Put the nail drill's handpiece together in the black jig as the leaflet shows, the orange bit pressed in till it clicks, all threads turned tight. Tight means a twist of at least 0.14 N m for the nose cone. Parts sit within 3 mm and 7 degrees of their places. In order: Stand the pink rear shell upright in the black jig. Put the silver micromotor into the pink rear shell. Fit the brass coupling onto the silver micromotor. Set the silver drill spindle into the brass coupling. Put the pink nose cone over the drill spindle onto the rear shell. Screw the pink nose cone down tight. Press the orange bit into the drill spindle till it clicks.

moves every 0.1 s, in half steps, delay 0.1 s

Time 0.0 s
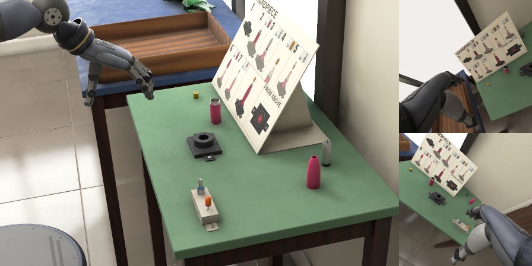C531 R452640529500600500595500530096t515488623i521606624m504606625r487607622l472604602e355592489 L448623646500600500405500470096t515512623i521394624m504394625r487393622l472396602e389590711

hold
B505500503
B518500509
B534501518
B546501524
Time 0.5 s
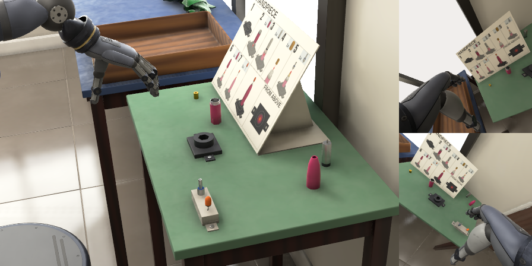C531 R456640532501600500595499532096t515488623i521606624m504606625r487607622l472604602e360592491 L450622649501600500405501468096t515512623i521394624m504394625r487393622l472396602e391590712

B549501525
R505500504 L505502504 B545501523
L493496499 B534501518
L488494495 B517500509
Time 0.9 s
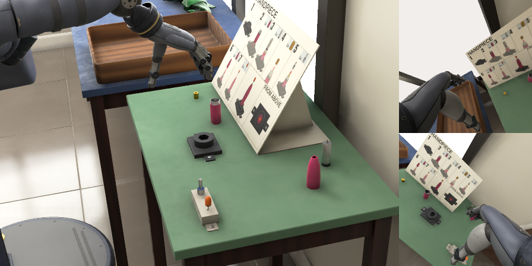C531 R484641550499600500592501539096t515488623i521606624m504606625r487607622l472604602e388592500 L469623667499600500408499461096t515512623i521394624m504394625r487393622l472396602e403590724

R491496496
hold
hold
hold
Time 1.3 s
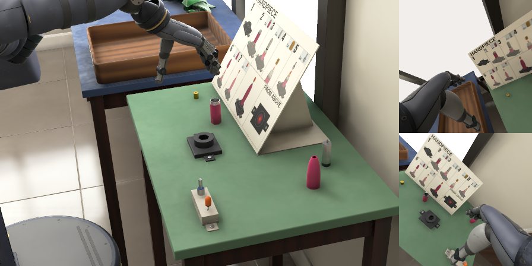C531 R485640551500600500592500540096t515488623i521606624m504606625r487607622l472604602e394592503 L469622667500600500408500461096t515512623i521394624m504394625r487393622l472396602e405590726

hold
hold
L497498499
hold
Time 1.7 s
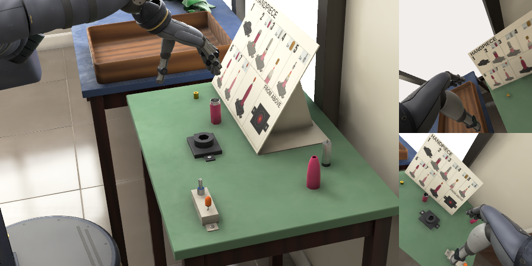C531 R485640552500600500592500540096t515488623i521606624m504606625r487607622l472604602e393592503 L469623668500600500408500460096t515512623i521394624m504394625r487393622l472396602e405590726

hold
hold
hold
Ri501500500r500487501l500497502
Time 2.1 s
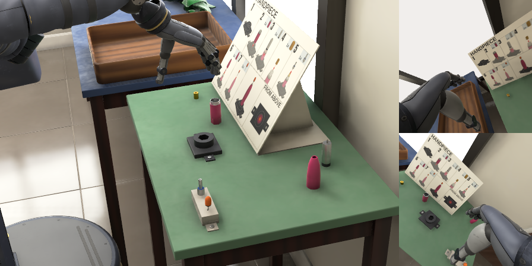C531 R485640552500600500592500540096t515488623i521606624m504606625r487607622l472604602e393592503 L470623668500600500408500460096t515512623i521394624m504394625r487393622l472396602e405590726

Ri502500500m501500500r500460494l502476507
Ri502500500m502500500r502439468l506444494
Rm502500500r503450451l507439465
Rr502477453l504463454
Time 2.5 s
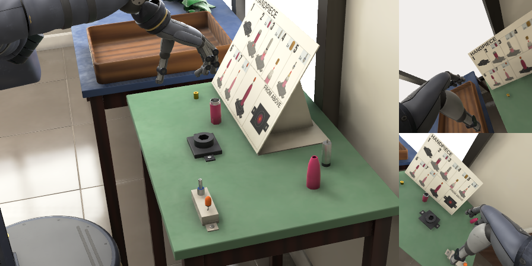C531 R485640551500600500592500540096t515488623i523605624m505606625r488552603l476560605e393592503 L469623668500600500408500460096t515512623i521394624m504394625r487393622l472396602e405590726

Rr501496474l501491465
Rr500500491l500500488
Rt500501501i500497501m500498500r500500498l501501495
R501504511500504500500t500510501i500487501m500490500
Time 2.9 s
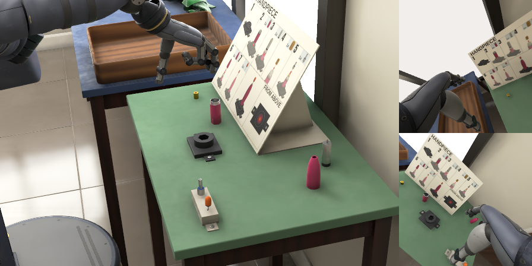C531 R485640551500600500592500540096t515488623i523605624m506606625r490540567l478538562e393592503 L469623668500600500408500460096t515512623i521394624m504394625r487393622l472396602e405590726

R505508527500510500500t500512501i500486501m500488500
R511516546500520500500t500515501i501489500m500488500
R516524564500530500500t500506500i501497500m500489500
R519530578500534500500t500506500i500496500m500495500
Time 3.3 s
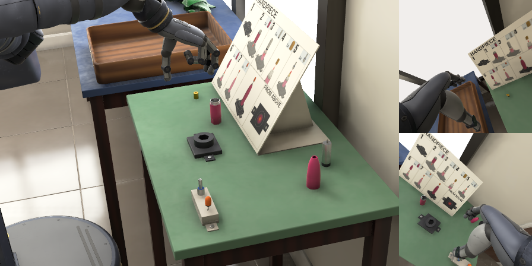C531 R487643559500600500596500529075t515502624i524590626m506593625r490540566l479539560e397590504 L469623668500600500408500460096t515512623i521394624m504394625r487393622l472396602e405590726

R520536589500536500500t500501500i500501500m501500500
R521538586500536500500t500507500i500498500m500499500r500500499l500500499e600482544
R520536580502534499500t500501500i500501500m500499500r500500499e596474557
R520538580502532499500t500507500i500497500m500496500
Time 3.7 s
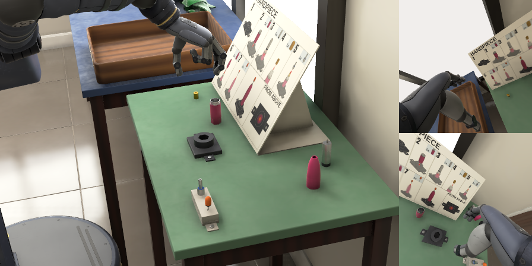C531 R491651577500600499600501503067t515507624i524589626m506589625r490540566l479539560e416583512 L469623668500600500408500460096t515512623i521394624m504394625r487393622l472396602e405590726

R519542583502534499500t500499500i500498500m500498500r500500501e596458599
R520550584502536499500m500499500r500500501e596470612
R520556584502536499500e597496609
R518560581502536499500e597530596
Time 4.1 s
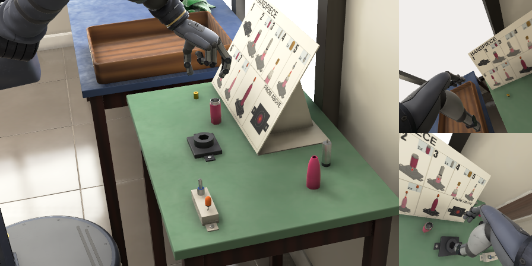C531 R496660595500600499597500477065t515508624i524587626m506587625r490540566l479539559e437575533 L469623668500600500408500460096t515512623i521394624m504394625r487393622l472396602e405590726

R518566572503536501500e591556585
R513570559503536501500e580568573
R508568541500536500500e560558565
R504554525500532500500
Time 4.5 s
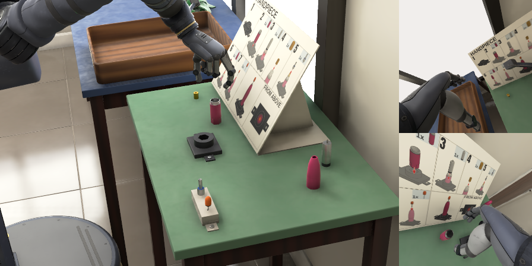C531 R499675610500600500588500452065t515507624i524587626m506587625r490540566l479539559e456584553 L469623668500600500408500460096t515512623i521394624m504394625r487393622l472396602e405590726

R501536511500528500500
R498520501502522499500
R499508498
R499502498500502500500
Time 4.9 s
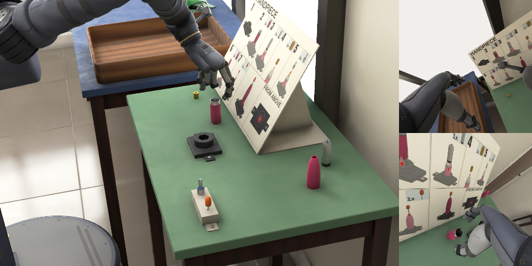C531 R500682612500600500577500436065t515507624i524587626m506587625r490540566l479539559e462590562 L469623668500600500408500460096t515512623i521394624m504394625r487393622l472396602e405590726

hold
hold
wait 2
R500516500t500503500i500498500m500497500
R500534500t500512500i500489500m500488500
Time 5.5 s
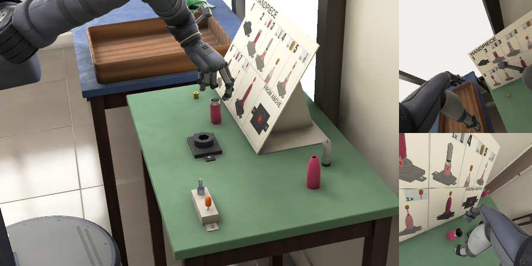C531 R500682612500600500577500436065t515507624i524587626m506587625r490540566l479539559e462590563 L469623668500600500408500460096t515512623i521394624m504394625r487393622l472396602e405590726

R500546500i500489500m500488500
R500548500t500511500i500489500m500488500e514530509
R500536500t500510500i500487500m500488500e512528505
R499520498t500509500i500487500m500488500
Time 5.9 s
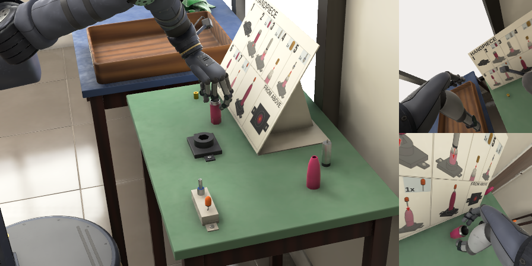C531 R500691612500600500577500436042t515518624i524576626m506574625r490540566l479539559e465595565 L469623668500600500408500460096t515512623i521394624m504394625r487393622l472396602e405591726

R499508498t500510500i500493500m500494500
R498502501t500503500i500495500m500496500
Rt500502499i499497499m500498499
Rt501508497i499493498m500494497r500500498l500500498
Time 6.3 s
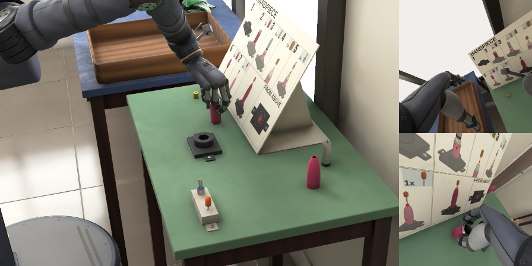C531 R500694612500600500577500436025t515526625i524566626m506565626r490540566l479539559e466597565 L469623668500600500408500460096t515512623i521394624m504394625r487393622l472396602e405590726

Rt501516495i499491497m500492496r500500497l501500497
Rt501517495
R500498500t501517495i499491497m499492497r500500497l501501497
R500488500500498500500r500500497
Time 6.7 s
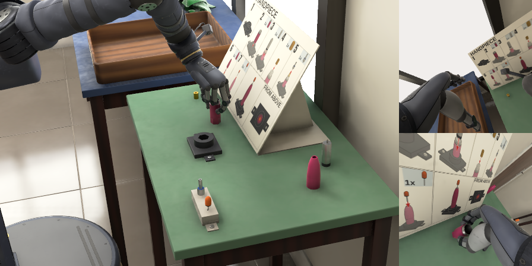C531 R500694612500600500577500436022t515527624i524563625m507563625r490540564l479539557e466597565 L469623668500600500408500460096t515512623i521394624m504394625r487393622l472396602e405590726

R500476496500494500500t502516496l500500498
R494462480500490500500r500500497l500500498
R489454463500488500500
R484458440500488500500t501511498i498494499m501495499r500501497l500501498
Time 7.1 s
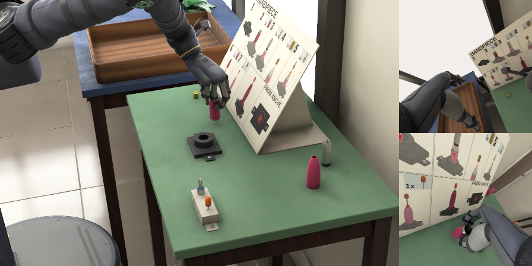C531 R499689610500600500579500439022t515527624i525563625m506563625r490540560l479540554e464594561 L470623668500600500408500460096t515512623i521394624m504394625r487393622l472396602e405590726

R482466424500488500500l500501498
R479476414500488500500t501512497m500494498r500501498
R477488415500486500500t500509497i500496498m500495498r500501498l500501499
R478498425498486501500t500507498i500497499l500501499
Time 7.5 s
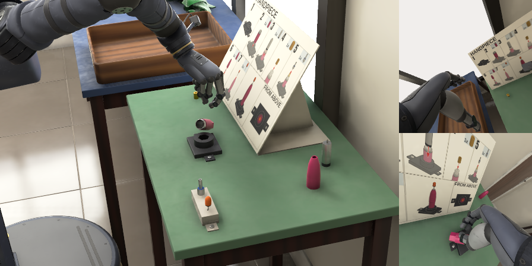C531 R496681594500600500585500447007t516537622i523557624m506559624r490541557l478541552e455591541 L469623668500600500408500461096t515512623i521394624m504394625r487393622l472396602e405590726

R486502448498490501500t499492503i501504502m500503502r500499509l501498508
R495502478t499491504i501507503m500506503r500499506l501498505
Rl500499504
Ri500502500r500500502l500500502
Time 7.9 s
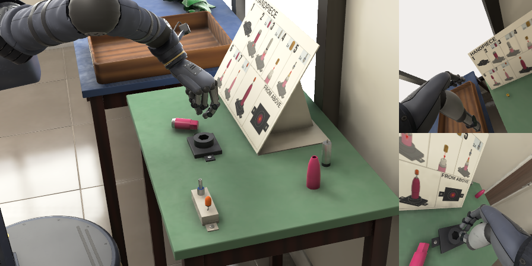C531 R492681583500600500589500454010t515534623i524559625m506559625r490540563l479539556e446595527 L469623668500600500408500461096t515512623i521394624m504394625r487393622l472396602e405590726

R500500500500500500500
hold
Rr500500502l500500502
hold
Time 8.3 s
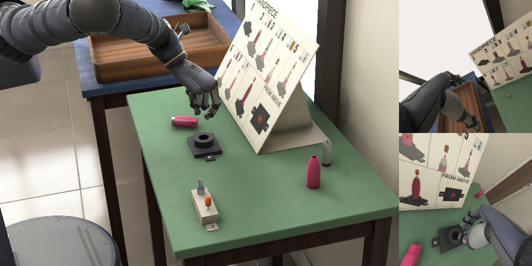C531 R492681583500600500589500454015t515532624i524561625m506562626r490540565l479539558e447595527 L469623668500600500408500460096t515512623i521394624m504394625r487393622l472396602e405590726

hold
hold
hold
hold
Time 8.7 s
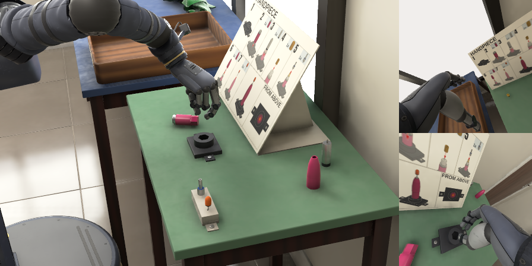C531 R492681583500600500589500454015t515532624i524561625m506562626r490540566l479539560e447595527 L469623668500600500408500460096t515512623i521394624m504394625r487393622l472396602e405590726

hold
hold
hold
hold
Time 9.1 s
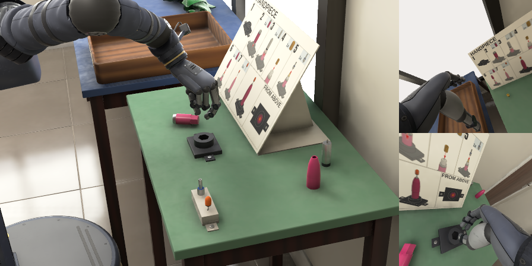C531 R492681583500600500589500454015t515532624i524561625m506562626r490540566l479539560e447595527 L469623668500600500408500460096t515512623i521394624m504394625r487393622l472396602e405590726

Rt500496501i500506502m500498498
Rt499484502i498520503m499487487
Rt500472502i497530502m499480468
Rt500463498i494533497m500485458
Rt501472496i495525495m501497466
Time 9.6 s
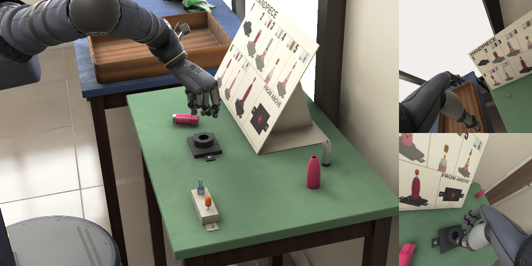C531 R492681583500600500589500454032t515517627i522581629m505548610r490540566l479539560e447595527 L469623668500600500408500460096t515512623i521394624m504394625r487393622l472396602e405590726

Rt500483496i495513496m501501481
hold
Rm500500498
hold
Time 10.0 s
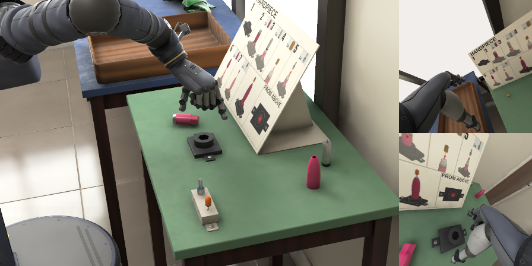C531 R492681583500600500589500454070t515489623i516604624m506543575r490540566l479539560e447595527 L469623668500600500408500460096t515512623i521394624m504394625r487393622l472396602e405590726

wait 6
Rt500502501i499499500
R497500504497494499500t500515502i499491502
R494500510496486497500t501517501i500489501
R491500516494476497500t500513500i500485501
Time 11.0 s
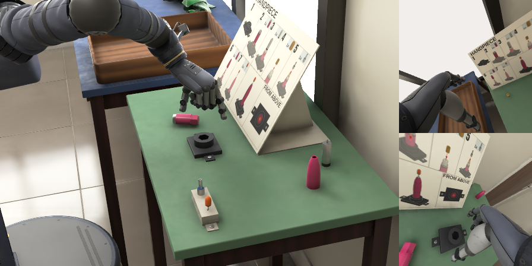C531 R492681584500600499590499456060t515497625i515600625m506544575r490540566l479539560e447595527 L469623668500600500408500460096t515512623i521394624m504394625r487393622l472396602e405590726

R491500521490468494500t500499500i500497500
R490500524488464495500t500507500i500489500m500500498r500500499l500500499
R486502525488464495500t500504500i500499500m500500499r499500500l501500500
R485502526490464494500t500511499i500493500m500500499r500500499l500500499
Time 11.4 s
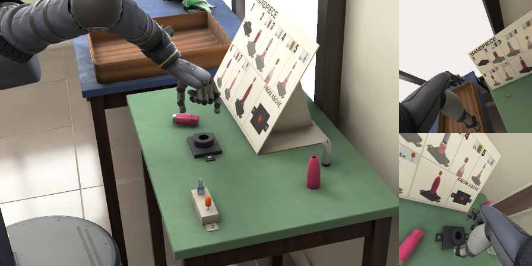C531 R490681588505600492598494480045t515506625i515587626m506544574r490540566l478539559e447594529 L469623668500600500408500460096t515512623i521394624m504394625r487393622l472396602e405590726

R485502526488464495500t500499500i500501500m500500501r500500501l500500501
R486502525488464495500t500497500
R486502525490464494500
R486502525490464494500
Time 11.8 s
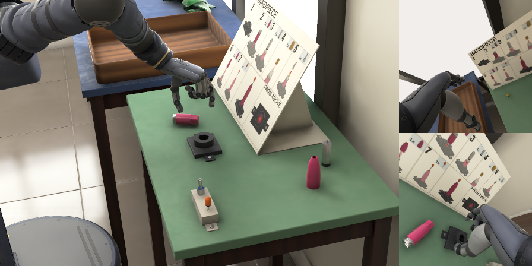C531 R487682593512598485599489508043t515507624i515587626m506544574r490540566l478539560e448592531 L469623668500600500408500460096t515512623i521394624m504394625r487393622l472396602e405590726

R485504524488464495500i500501500l500500499
R485504524488464495500
R486504525490464494500
R486504525490464494500
